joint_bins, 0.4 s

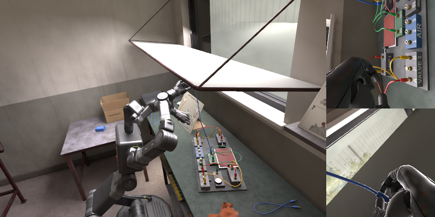R joints 152 38 -88 106 45 -58 -23, 520 -108 587, 89 -35 29, 37 93 0, 0, tips 18 36 105, 19 56 107, 6 45 63, -10 43 56, -22 41 51. L joints 110 40 -73 119 67 -79 6, 515 95 198, 51 28 -81, -48 88 0, 13, tips 17 -27 106, 17 -67 108, 6 -43 74, -10 -40 66, -21 -39 60. Torso joints 175. Base. Camera 65 -1259 1025, 18 89 -42, 96 -26 -13

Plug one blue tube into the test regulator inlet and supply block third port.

130 114 131 120 130 121 130 0 128 128 128 128 128 128 128 128 128 128 128 128 128 128 128 116 114 123 167 86 154 109 36 128 128 128 128 128 128 128 128 128 128 128 128 128 128 128 128 128 128 128
